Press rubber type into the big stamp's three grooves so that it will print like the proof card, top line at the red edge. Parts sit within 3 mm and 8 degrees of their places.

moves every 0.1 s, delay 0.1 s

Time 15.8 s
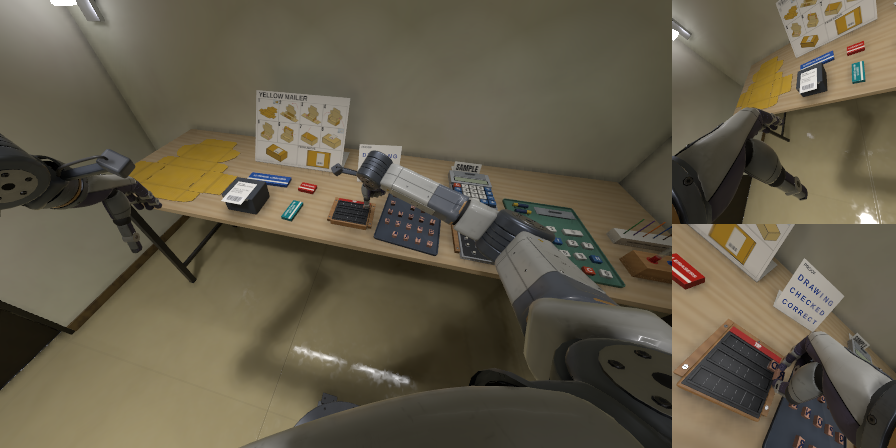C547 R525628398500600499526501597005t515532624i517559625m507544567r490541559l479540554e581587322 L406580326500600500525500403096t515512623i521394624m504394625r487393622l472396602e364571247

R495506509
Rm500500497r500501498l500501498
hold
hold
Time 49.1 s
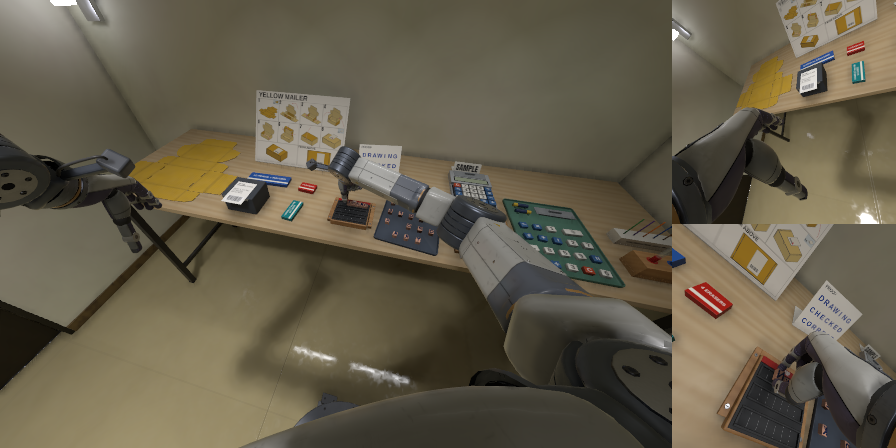C547 R508630405501600500526500597005t515531624i517558626m507545562r490542556l478542551e566584327 L406580326500600500525500403096t515512623i521394624m504394625r487393622l472396602e364571247

hold
hold
hold
R501505500
R503508500500502500500
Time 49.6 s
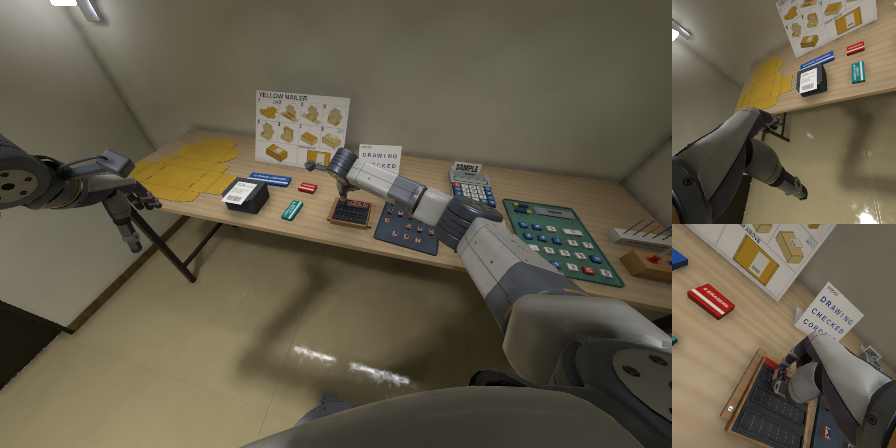C547 R508631405500600500526500597005t515531624i517559626m507545562r489543556l478542550e566584327 L406580326500600500525500403096t515512623i521394624m504394625r487393622l472396602e364571247

R503508500t503517495
R501506500e502496501
hold
hold
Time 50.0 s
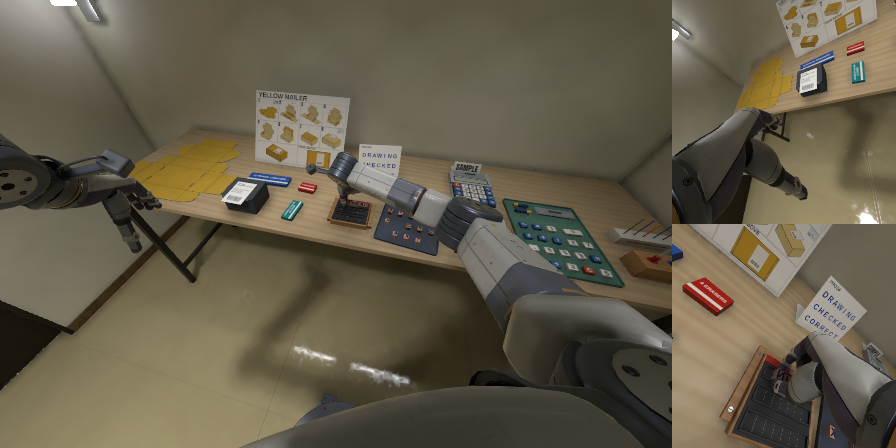C547 R509633405500600500528500596006t516531624i517558626m507545562r489543556l478542550e566583327 L406580326500600500525500403096t515512623i521394624m504394625r487393622l472396602e364571247

hold
R500501500t502513496i501487495
Rt500504499i500496499
Rt500499500i500501500
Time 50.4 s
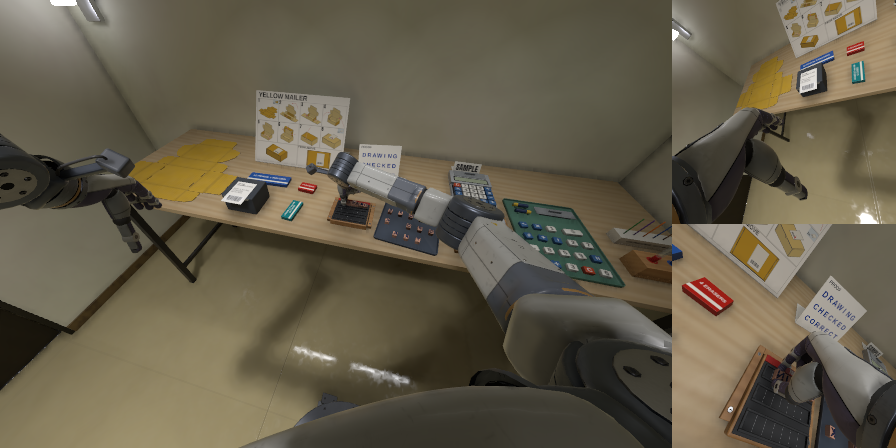C547 R509633405500600500528500596006t516530624i516558626m507545562r489543556l478542550e566583327 L406580326500600500525500403096t515512623i521394624m504394625r487393622l472396602e364571247

Rt500497500i501503500
R500499500t500495500i500505500
R499497500t499494500i499509500m500499505r500500503l501498504
R499492500t499496500i499507500m500499504r500499504l501497504
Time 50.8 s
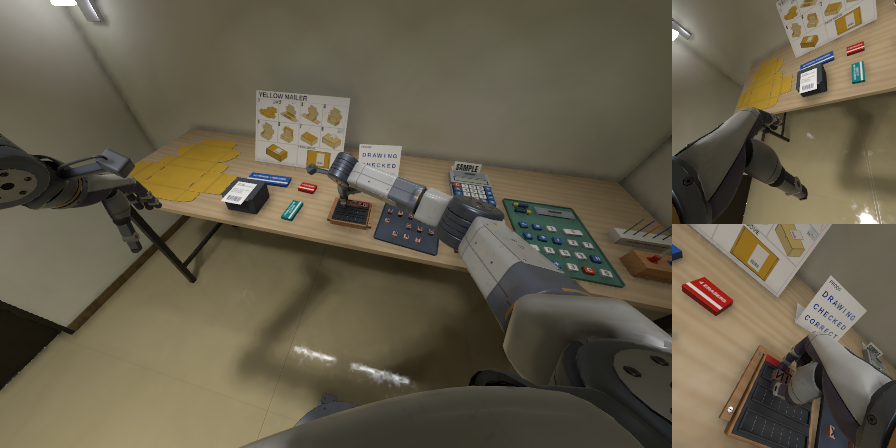C547 R509633405500600500528500596013t516526624i516564626m507545563r489542556l478542551e566583327 L406580326500600500525500403096t515512623i521394624m504394625r487393622l472396602e364571247

R499488498t499498500i499503499m500499508r500498507l500499504
R499489489t500502500m500500503r500499504l500499502
R497494481t500503500m500498505r500501504l500500502
R497500484m500499504r500500502
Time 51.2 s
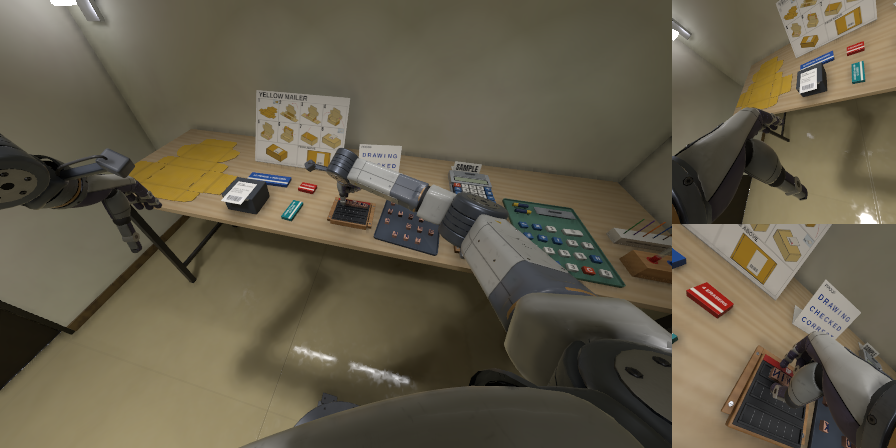C547 R508629401500600500528500596015t515525624i515567625m507544569r490541563l478539555e569582327 L406580326500600500525500403096t515512623i521394624m504394625r487393622l472396602e364571247

R499505493r500500502l501500502
R500513498
R500519500m500501502r500500502l501500502
R500516499
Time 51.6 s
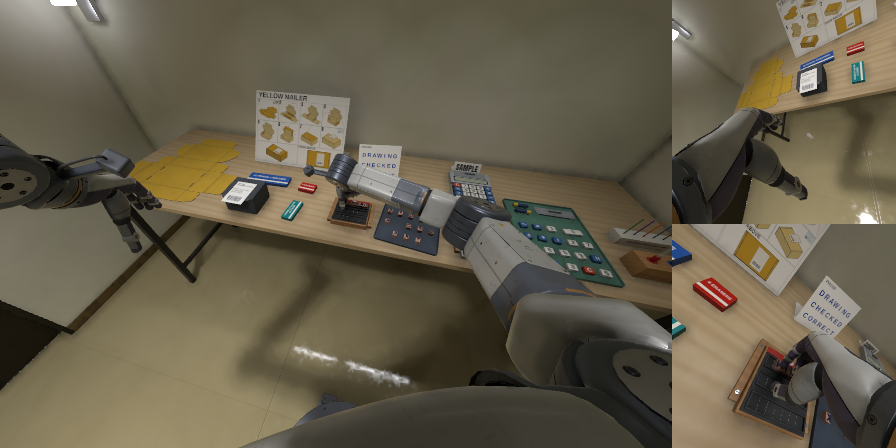C547 R508631401500600502528498596012t515527624i515565624m507543574r490541565l479539558e569584327 L406580326500600501525501403096t515512623i521394624m504394625r487393622l472396602e364571247

Ri500502501r500499501l500500502
Ri500501502
hold
Ri500502502
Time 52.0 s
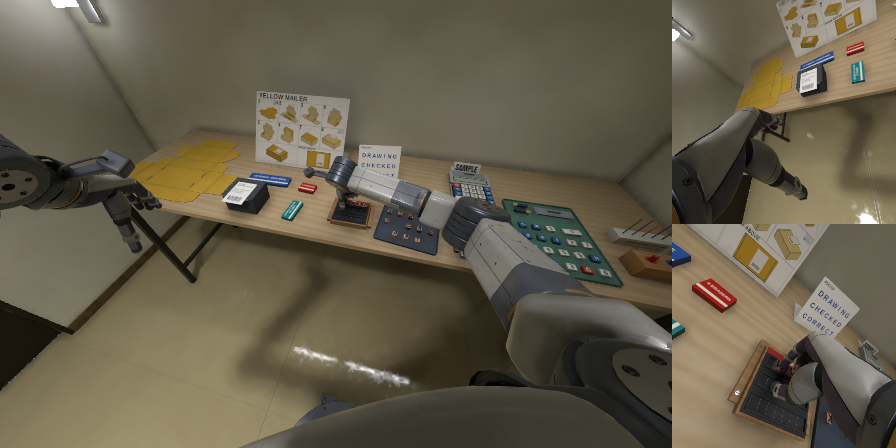C547 R508631401500600503528497596012t515527624i515565625m507543574r490540566l478539559e569584327 L406580326500600501525501403096t515512623i521394624m504394625r487393622l472396602e364571247

hold
hold
R500501499t500496500i500508501
R502489499i500509501
R512485500i500508501
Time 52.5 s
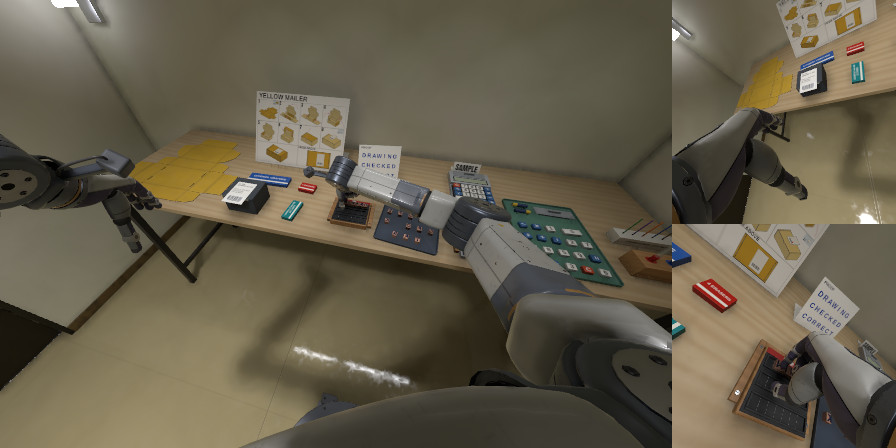C547 R508631399501600501528499596016t515525624i515569626m507544574r490540566l478539559e570583327 L406580326500600500525500403096t515512623i521394624m504394625r487393622l472396602e364571247

R524487497i500501500
R538493495i500498499
R545498495i500497499e539500486
R549501495e541500483
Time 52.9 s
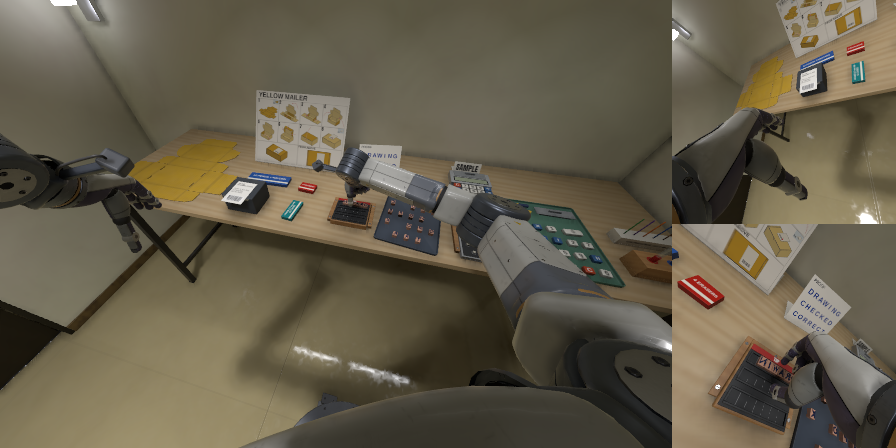C547 R519626398500600501528499596020t515523624i515572626m507544574r490540566l478539559e582581324 L406580326500600500525500403096t515512623i521394624m504394625r487393622l472396602e364571247

R549501494e540498482
R549499494
R548500494
R549505495
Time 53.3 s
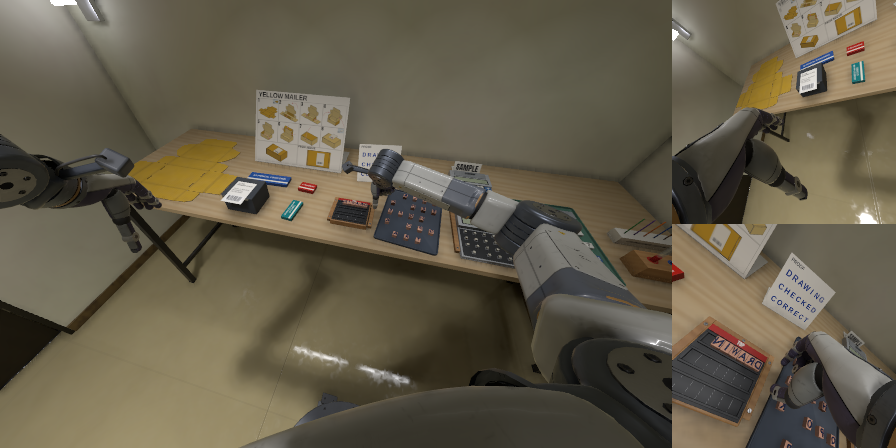C547 R540626395500600500528500596020t515523624i515572625m507544574r490540566l478539559e599579315 L406580326500600500525500403096t515512623i521394624m504394625r487393622l472396602e364571247

R548511495
R546514495
R541516495
R531514496
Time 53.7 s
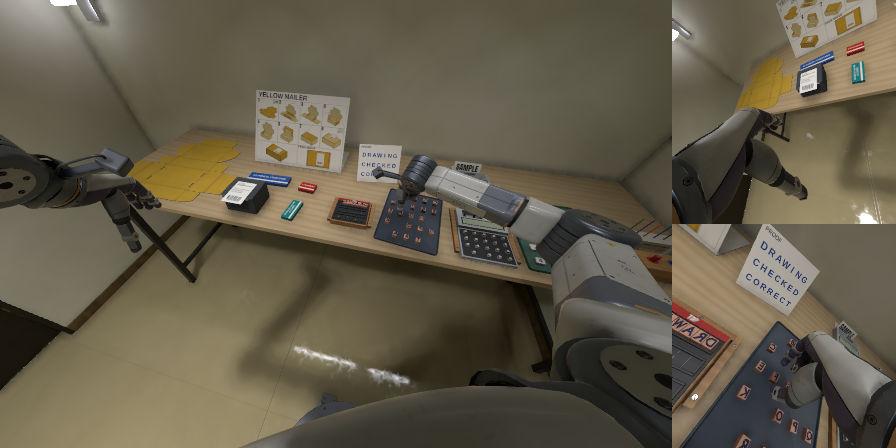C547 R559631393500600500528500596020t515523624i515572625m507544574r490540566l478539559e610577306 L406580326500600500525500403096t515512623i521394624m504394625r487393622l472396602e364571247

R519510498
R509506499
hold
hold
